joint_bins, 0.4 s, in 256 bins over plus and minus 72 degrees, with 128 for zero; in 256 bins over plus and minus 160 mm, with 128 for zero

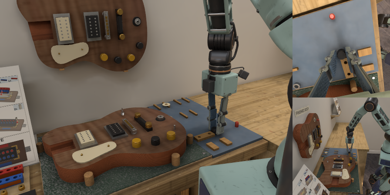R joints -30 36 -40 120 39 37 36, 442 -20 37, 0 0 -100, -95 -32 0, 24. Torso joints 392. Base. Camera -209 281 412, 93 -11 -36, -13 -99 -5

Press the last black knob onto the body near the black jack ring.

116 117 116 126 115 140 141 28 128 128 128 128
